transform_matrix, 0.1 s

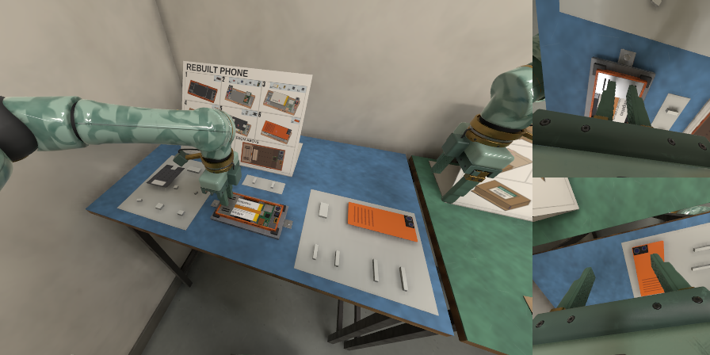R 529 -353 126, 0 0 -100, -98 18 0, 84. L 482 159 42, 0 1 -100, 99 -15 -1, 18. Base. Head 8 46. Camera 175 10 454, 69 9 -72, 13 -99 0
right matrix: -0.182 -0.983 -0.001 0.529 -0.983 0.182 -0.005 -0.353 0.005 0.000 -1.000 0.126; gripper: 0.084
left matrix: 0.154 0.988 -0.004 0.482 0.988 -0.154 0.012 0.159 0.012 -0.006 -1.000 0.042; gripper: 0.018
base: 0.000 0.000 0.000
head: 0.132 0.801

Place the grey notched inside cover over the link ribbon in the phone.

right matrix: -0.182 -0.983 0.000 0.528 -0.983 0.182 -0.005 -0.352 0.005 -0.001 -1.000 0.127
left matrix: -0.002 1.000 -0.008 0.493 1.000 0.003 0.020 0.185 0.020 -0.008 -1.000 0.054; gripper: 0.058
